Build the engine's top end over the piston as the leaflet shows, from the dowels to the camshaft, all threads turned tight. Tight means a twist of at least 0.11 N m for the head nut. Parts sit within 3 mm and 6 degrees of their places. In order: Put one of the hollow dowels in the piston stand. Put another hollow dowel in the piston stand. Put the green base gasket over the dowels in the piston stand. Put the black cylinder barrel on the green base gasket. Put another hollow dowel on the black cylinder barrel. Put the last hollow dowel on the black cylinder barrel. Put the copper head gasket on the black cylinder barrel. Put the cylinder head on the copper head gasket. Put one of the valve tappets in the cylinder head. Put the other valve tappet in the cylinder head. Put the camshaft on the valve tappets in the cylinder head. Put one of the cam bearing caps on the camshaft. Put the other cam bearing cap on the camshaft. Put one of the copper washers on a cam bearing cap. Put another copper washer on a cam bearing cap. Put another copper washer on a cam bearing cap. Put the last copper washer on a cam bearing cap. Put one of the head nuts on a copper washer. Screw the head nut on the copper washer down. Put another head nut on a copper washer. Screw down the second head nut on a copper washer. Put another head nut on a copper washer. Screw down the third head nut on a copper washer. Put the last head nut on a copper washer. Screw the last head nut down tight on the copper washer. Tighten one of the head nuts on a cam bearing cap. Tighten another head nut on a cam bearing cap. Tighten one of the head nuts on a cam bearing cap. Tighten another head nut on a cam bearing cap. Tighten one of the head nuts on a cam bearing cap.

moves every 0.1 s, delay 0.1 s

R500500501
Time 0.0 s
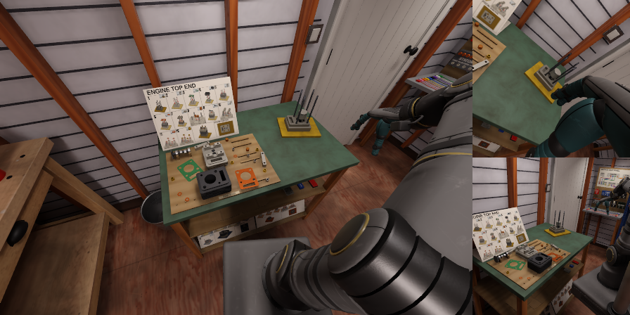C549 R586578336500600500494500600081t513490603i518589604m503590605e535545257

Rm500499500
Ri498500500m500484499
Ri496500500m500463488
Ri496500500m501453468
Ri497500500m502464463
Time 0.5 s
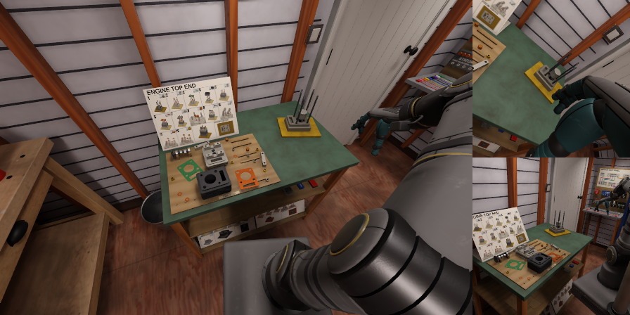C549 R586578336500600500494500600073t513490603i515589604m503562599e535545257

Rm501484473
Rm501496488
Rm500499494
Rm500500496
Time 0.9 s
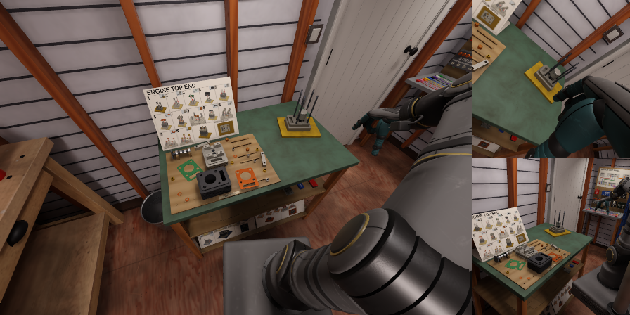C549 R586578336500600500494500600061t513490603i513589604m505537566e535545257

R496503504500499501500t500506501i500495501m500500497
R490508509500498501500t500511501i500489501
R480516518500496502500t500512501i500487501
R471522525499495503500t500512500i500487500
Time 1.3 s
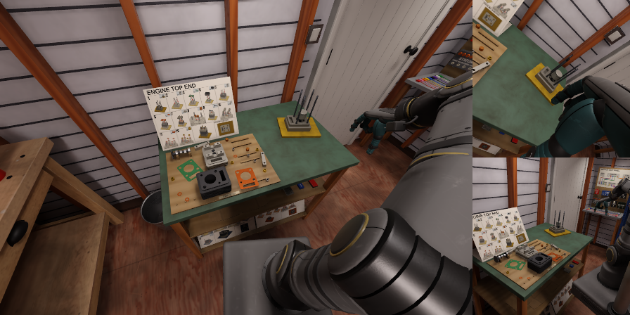C549 R584580337499600500492500600049t513497604i513580605m505537562e535545257

R462528532499493504500t500512500i500487500
R456533536499493505500t500512500i500488500
R452536539499492506500t500512500i500488500
R451538541499491506500t500510500i500495500
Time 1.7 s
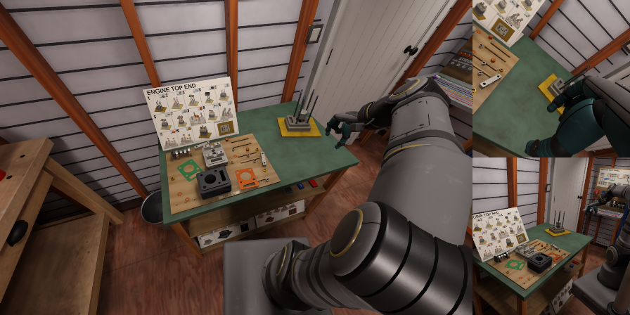C549 R570590348494600499484500599027t513511605i513565605m505537562e536545259

R450538541499491506500t500508500i500495500
R450537541499491506500t500501499i500495499
R450537541499491506500t501510497i502484496m500500498
R451537541499491506500t500501500i500499500m501500500
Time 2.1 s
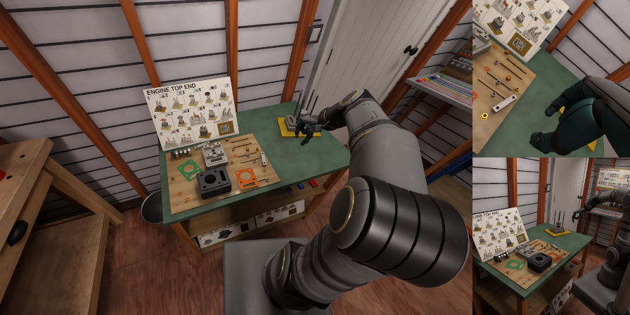C549 R553603362487599496474501596015t513519604i513557605m505536562e538545267

R451538542499492506500t501511498i501493498m500500499
R450537542499492506500t499498501i498507502m500500501
R450537542499491506500t499497501
R450537541499491505500
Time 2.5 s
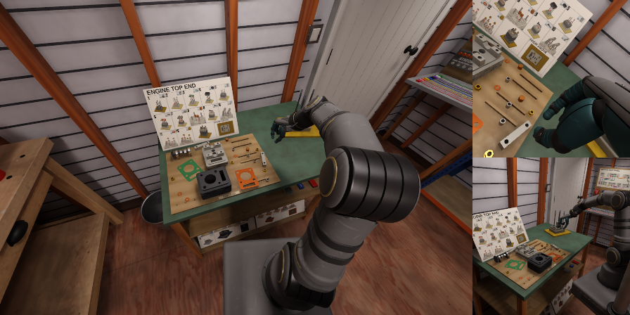C549 R535616376481598492464501593008t513525603i513554604m505536562e541547281

R450538541498491505500
R450538542498492505500
R451537542498492506500
R452536541498492506500
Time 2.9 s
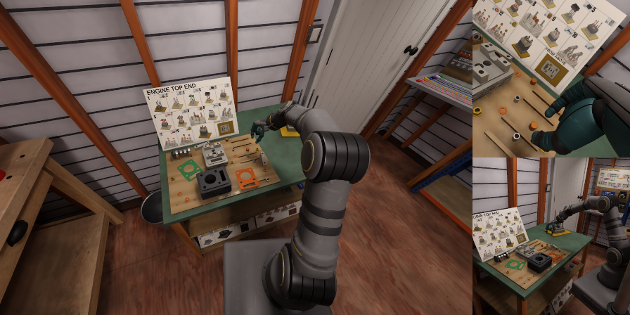C549 R517629390476596486454501589013t513521604i513558605m505537562e541555299

R457533537498492505500
R462529532499493504500
R473525523500495503500
R485521514
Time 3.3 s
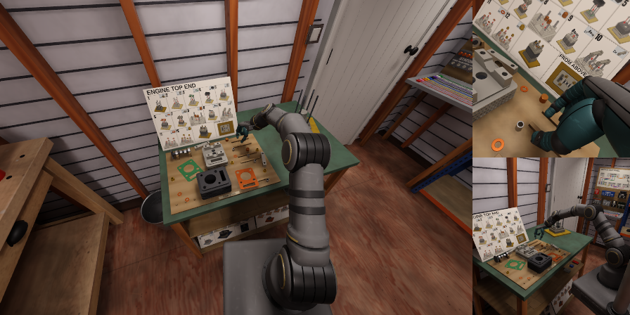C549 R503643403472594481446501584013t513521604i513558605m505537562e539572316

R495516506
hold
R501503501500500500500
hold
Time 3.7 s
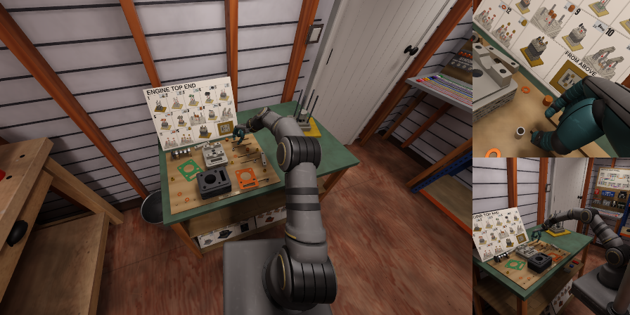C549 R501648405472594481445500583013t513521604i513558605m505537562e538579320

hold
R500500499
R497505496
R493511493
R491516491
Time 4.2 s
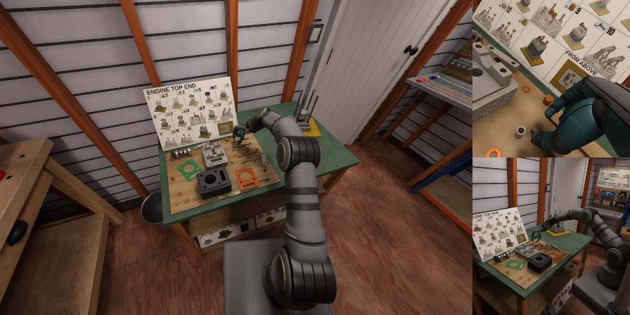C550 R499647404472594481444500583013t513521604i513558605m505537562e537577320

R490517491
R494517493
R497516496
R500513499
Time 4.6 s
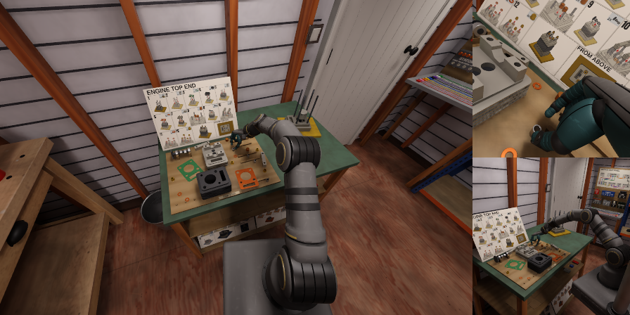C550 R496652402472594481444500583013t513521604i513558605m505537562e536576320

R500509500
hold
R500502500
hold
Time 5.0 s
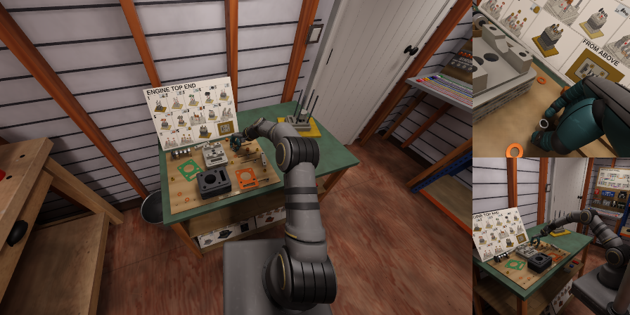C550 R495656401472594481444500583013t513521604i513558605m505537562e536578321

R501500500t500506500i500495500
hold
Ri500494500
Rt500505500i501494500
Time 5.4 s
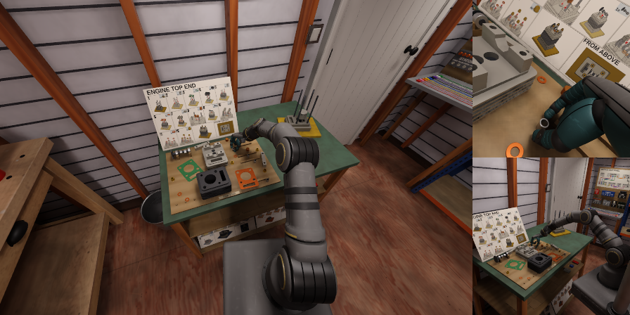C550 R495656401472594481444500583008t513525605i513554606m505537562e537578321

Rt500504500i501494500
Rt500504500i501494500
Rt500502499i500496499
Rt501507498i501493497m500500498
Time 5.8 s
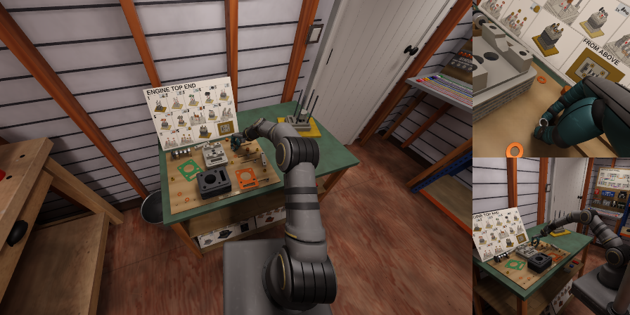C550 R496656401472594481444500583003t513528605i513550606m505537562e537578321

Rt501508497i501493497m500500497
Rt501510497i501492497
Rm500500497
Rt501508498
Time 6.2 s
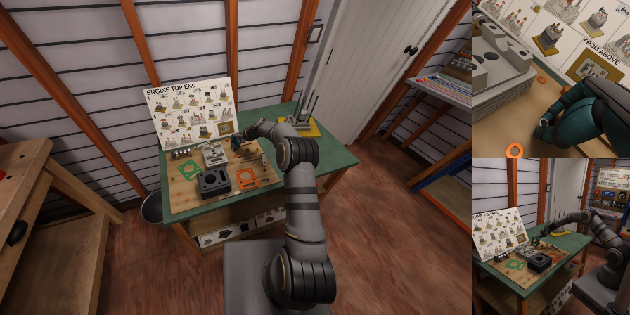C550 R496656401472594481444500583001t513529604i513548605m505537560e537578321

Rm500500497
hold
R500497500
R500492500m500500498
R500487500i501493498m500500498
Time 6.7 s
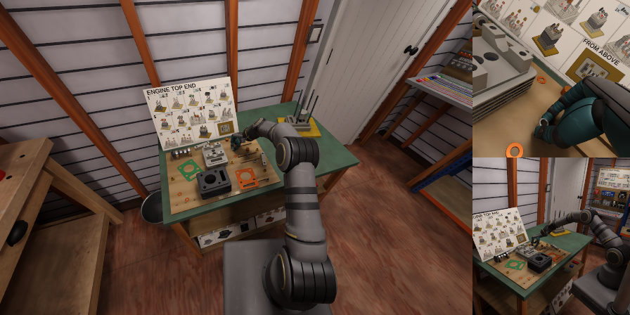C550 R495656401472594481444500583001t513529605i513548605m505537556e537578321

R501483500
R501481500t501507498
R501481500
R500485500
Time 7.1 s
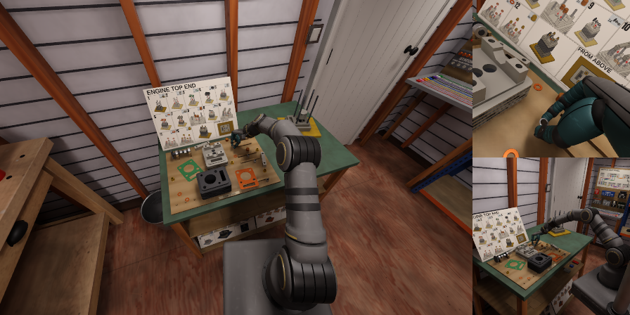C550 R496650401472594481444500583001t513529604i513549606m506537555e536576319

R500491500
hold
R501499500
hold
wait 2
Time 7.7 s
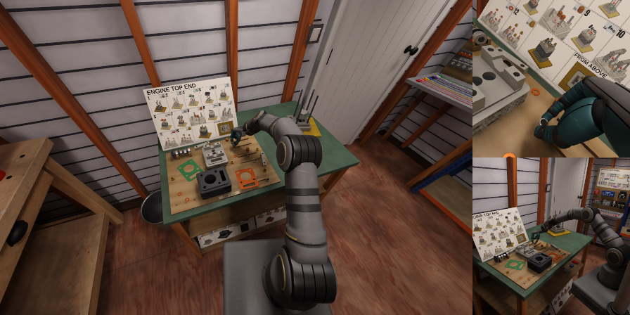C550 R496647401472594481444500583001t513529604i513549606m506537555e536574318

hold
B503495503
B508486508
B513475513
B518465518
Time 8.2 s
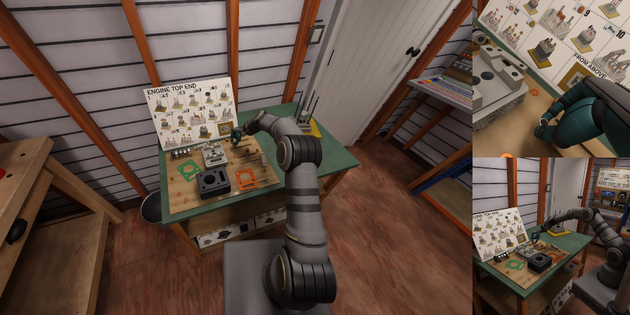C549 R498650403472594481444500583001t513529604i513549606m506537555e538576319

B523457523
B528450527
B531444530
B533441531
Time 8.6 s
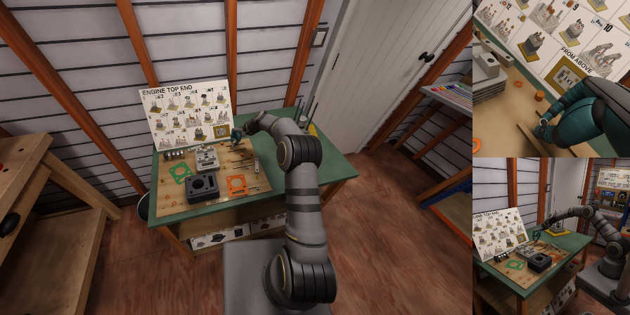C549 R503649406472594481444500583001t513529604i513549606m506537555e541576322

B534440532
B534440532
B532442532
B530446529
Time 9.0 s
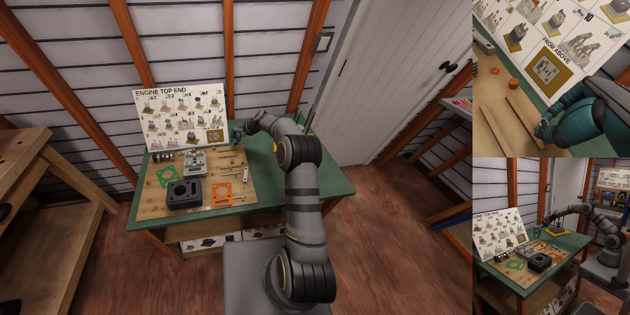C549 R499650402472594481443500582001t513529604i513549606m506537555e539576317

B527452526
B522459522
B517468517
B512478512
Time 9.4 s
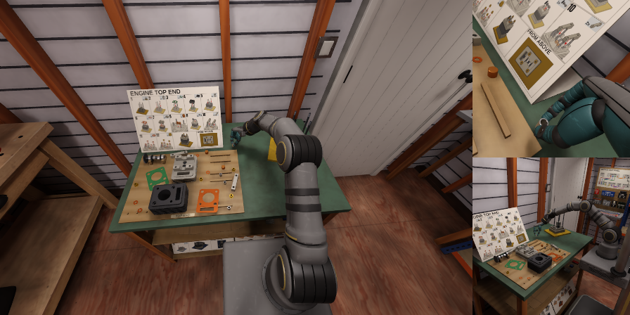C550 R497648400472594481445500583001t513529604i513549606m506537555e535575315

B506489506
hold
hold
hold
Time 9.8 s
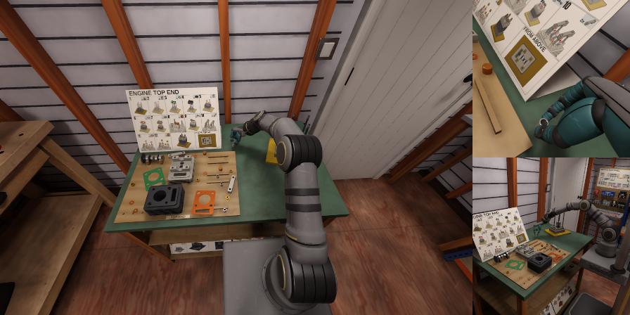C550 R495648402472594481444500583001t513529604i513549606m506537555e536575319

hold
R502499500500501500500
R506494499499506500500
R513488498498512499500
R521480496497521498500
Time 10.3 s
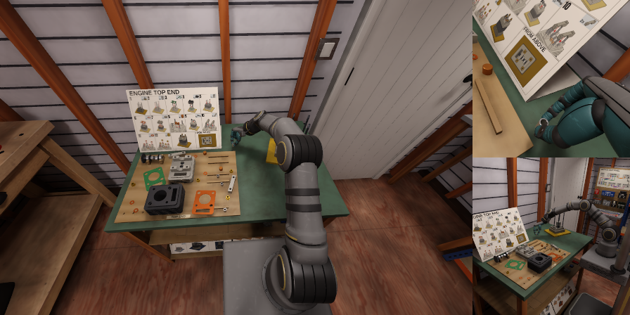C550 R496648402472594481446501584001t513529604i513549606m506537555e536574319

R528473494495527498500
R535466493492534498500
R540461493489538498500
R542458493487541499500
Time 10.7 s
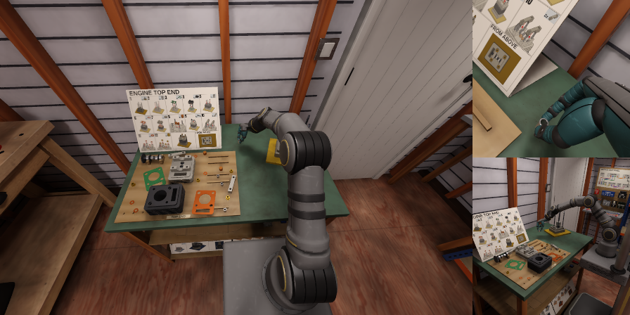C550 R505640400469594485473507596001t513529604i513549606m506537555e535565311

R543457493487541501500
R543458492488542502500
R543458492490542503500
R543459492492543504500
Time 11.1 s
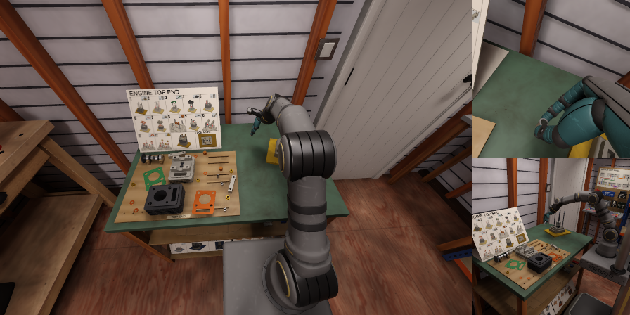C550 R519625398461591488521522595001t513529604i513549606m506537555e531558302

R543460492494543504500
R542463491496543503500
R540465491498543501500
R536469492501543496500
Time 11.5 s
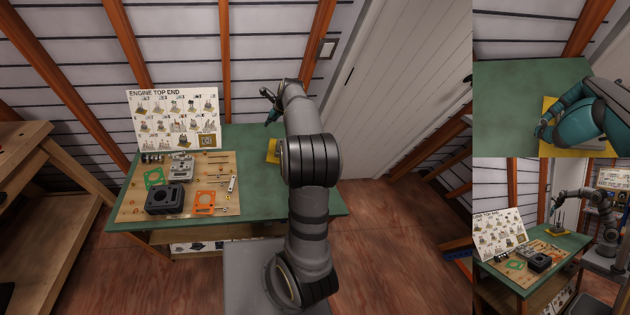C550 R534611396454589503564531570001t513529604i513549606m506537555e529554296

R533474492503542491500
R528479493503540486500
R526483494503539482500
R523486495502537480500
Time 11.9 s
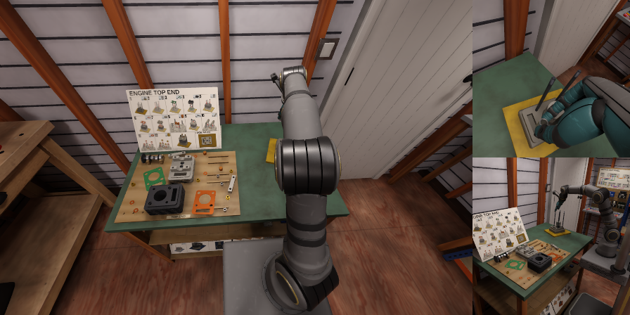C550 R546601393468591526592523530001t513529604i513549606m506537555e526553293

R521489496501534480500
R517494497499529484500e476523524
R515499498499524488500
R509507500499515493500
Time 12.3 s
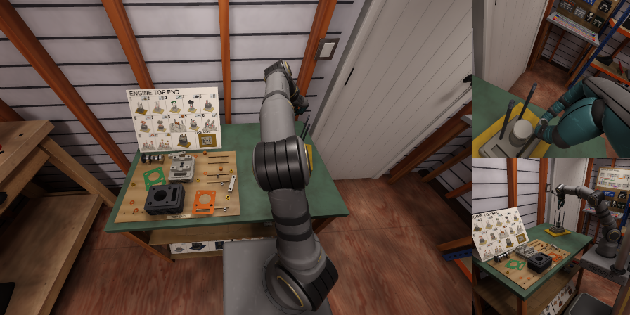C550 R555597392502594534599501489001t513529604i513549606m506537555e518558298

R506512500499508496500
R503511500
hold
hold
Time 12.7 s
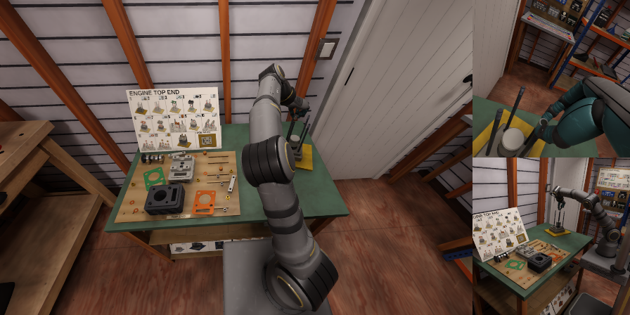C550 R558600391513594532597495476001t513529604i513549606m506537555e515563303

hold
R500502499
R499504498
R499505498
R500505499
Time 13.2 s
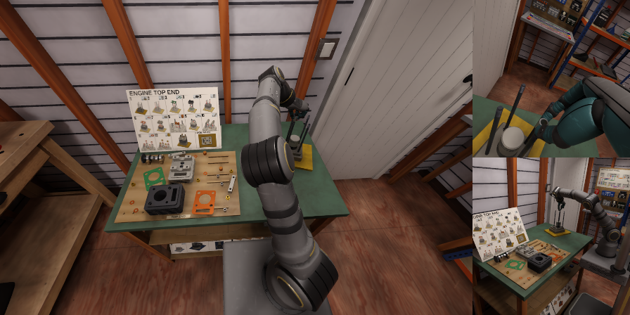C550 R558601391513594532597495476001t513529604i513549606m506537555e514563303

R501505500
R501505500
hold
hold
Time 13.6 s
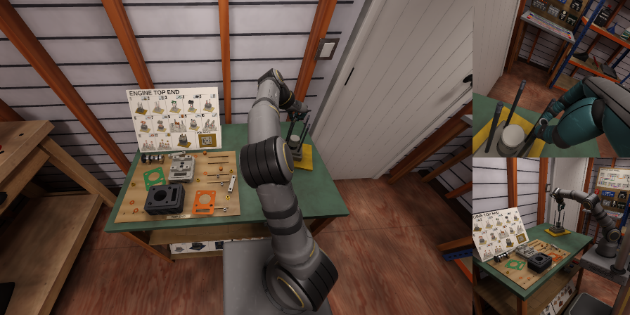C550 R558603391513594532597495476001t513529604i513549606m506537555e514563302

hold
R501510500
R501520500
R500531500
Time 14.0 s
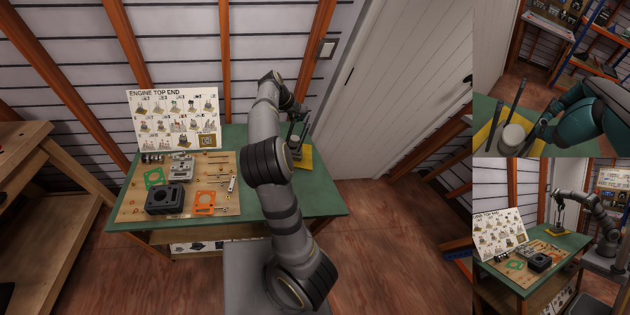C550 R558605391513594532597495476001t513529604i513549606m506537555e514563302

R500536500
R500539500
R501540500
R501540500
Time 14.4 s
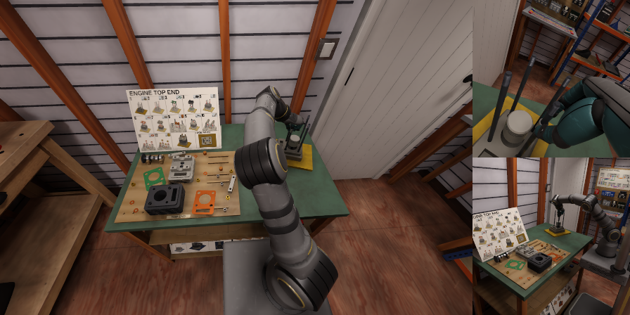C550 R558618391513594532597495476001t513529604i513549606m506537555e511565303

R501540500
R501540500t502507498
R501539500
R500533500
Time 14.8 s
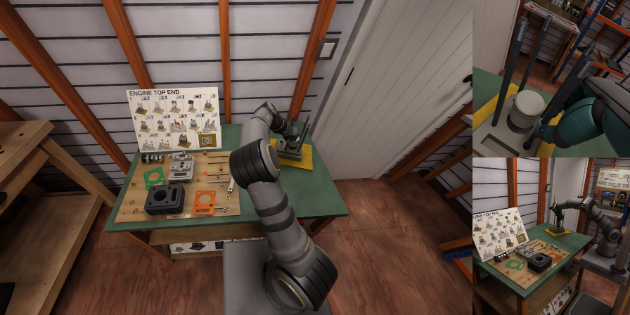C550 R558632391513594532597494476001t513529605i513549606m506537555e509569306

R500527500
R500520500
R501515500
R501509500
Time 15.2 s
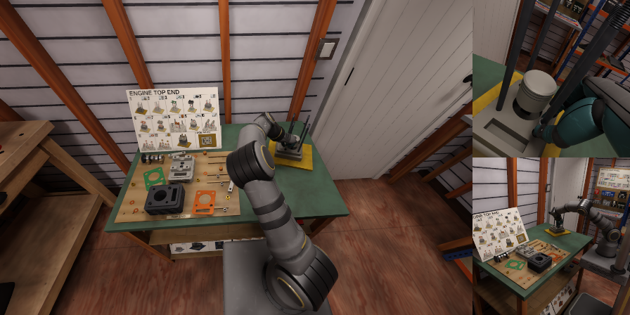C550 R558642391513594532597494476001t514529605i513549606m506537555e507573308

hold
hold
hold
Rt501505499i501495499
Rt500502500i500498500
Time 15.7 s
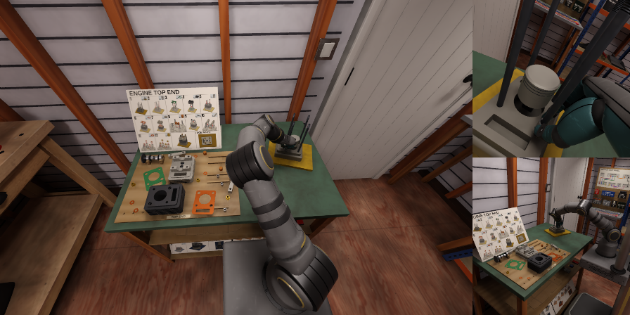C550 R558643391513594532597495476001t514529605i513549606m506537555e507573309

Rt500499500i500501500
Rt500499500
Rt500498499i500502499
Rt500498500i499502500
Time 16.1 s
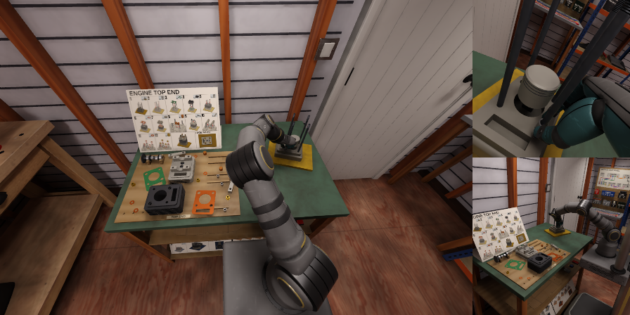C550 R558643391513594532597495476004t513527605i513550606m506537555e507573309

Rt500495500i499506500m500500501
Rt500496500m500499503
Rm500498504
Ri500501500m500500505
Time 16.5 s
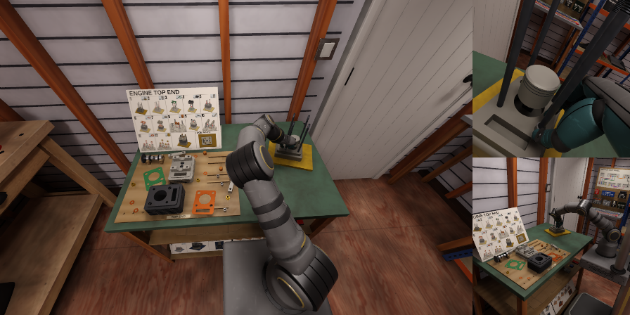C550 R558643391513594532597495476010t513523605i512555606m506536556e507573309

hold
R500496500m500501503
R500491500
R499487496m500500502
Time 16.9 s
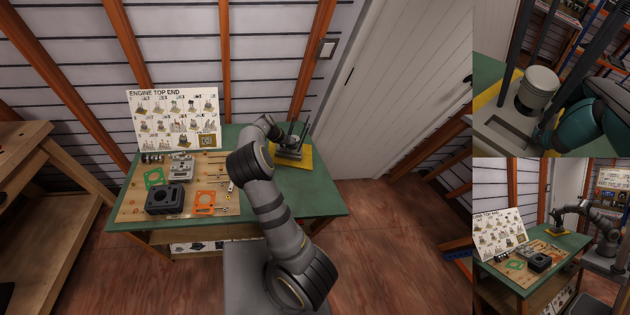C550 R558643391513594532597495476011t513523604i512556606m506536561e507573309

R499487492
R498487489
R498489488
R499493491
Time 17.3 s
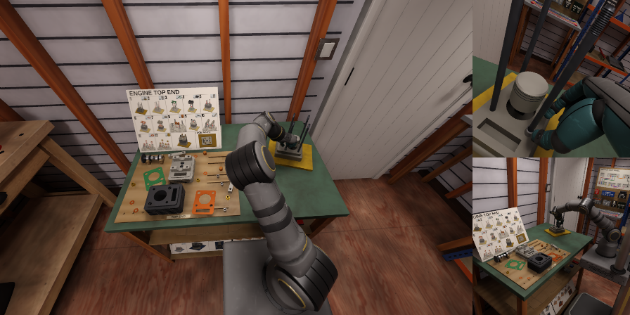C550 R557638388513594532597495476011t513523604i512556606m506536562e507570306

hold
hold
hold
R500488500
R500476500
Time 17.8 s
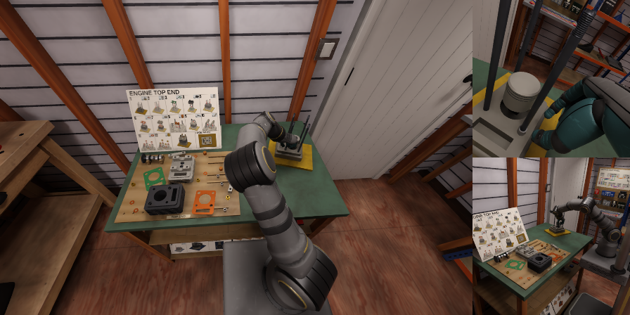C550 R557637386513594532597495476011t513523604i512556606m506536562e507568304

R500460501
R501450500
R501442500
R501439500
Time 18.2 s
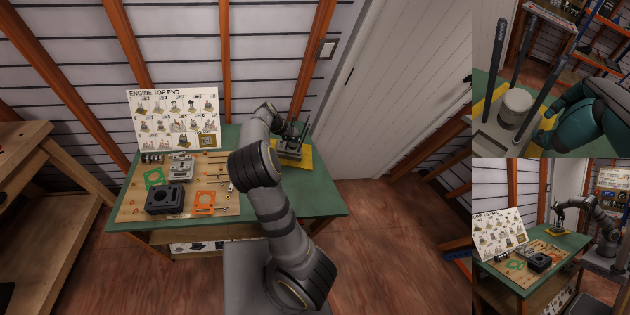C550 R557625387513594532597495476011t513523604i512556606m506536562e509565301

R501444500
R501453500500500501500t499498500i500502499
R497470499500495502500
R493485498501488504500
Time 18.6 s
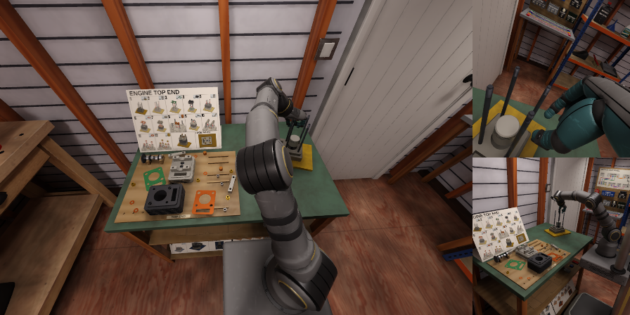C550 R557606386513594532597495476011t513522604i513556606m506536562e513560298

R488496497501479507500
R484500495501472510500
R480503494500466513500
R478505494498461516500
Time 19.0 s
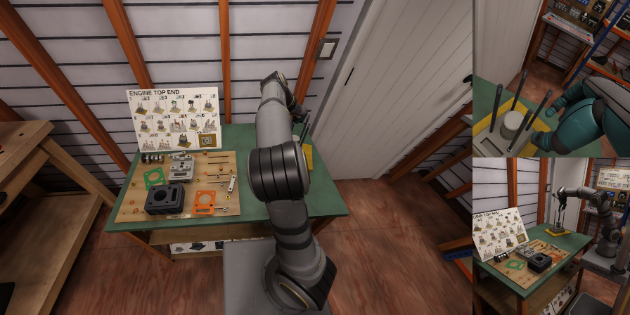C550 R553602385499594534600502496014t512521604i513558605m506536562e517554290

R477507495496459517500
R475508495495458516500
R473510495495457513500
R471512495495456510500
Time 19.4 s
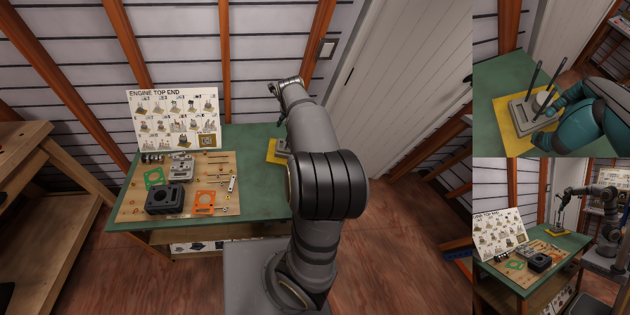C550 R543604383467592522588521542014t512521604i513558605m506536562e529548282

R469515495496456506500
R467517495497455503500
R464520494499455501500
R464521494501454500500
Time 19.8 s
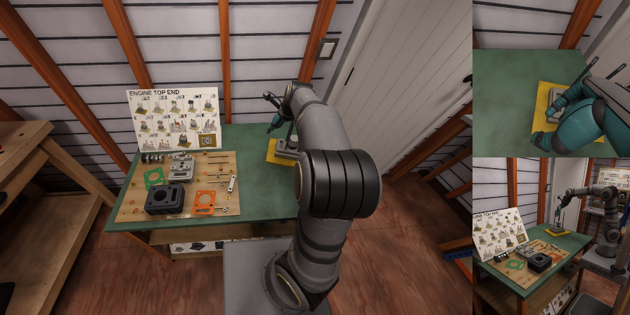C550 R532609380455589495553531579014t512521604i513558605m506536562e531548283

R463522493503454500500
R462522493504454500500
R462523492505455500500
R461524492507455501500
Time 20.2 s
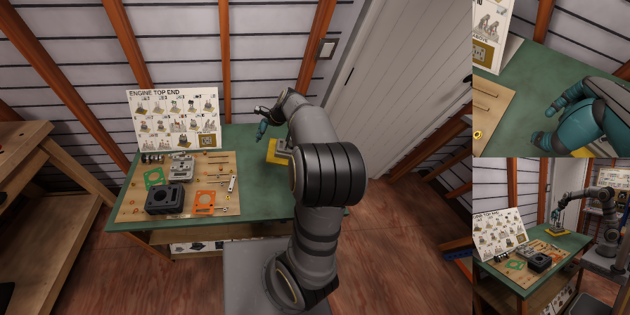C550 R519617377464590474503529596014t512521604i513558605m506536562e531550288

R461524491508455502500
R461525491508455503500
R462525491508456504500
R462526491507456506500
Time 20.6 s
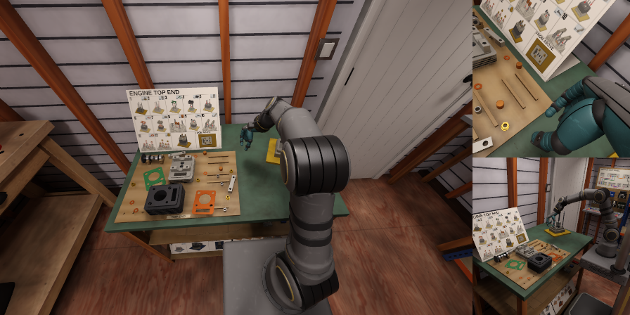C550 R505625374479592466452521585014t512521604i513558605m506536562e529553294

R462525490507456507500e490520528
R462525490506456508500
R462524490504456508500
R463524491503457508500
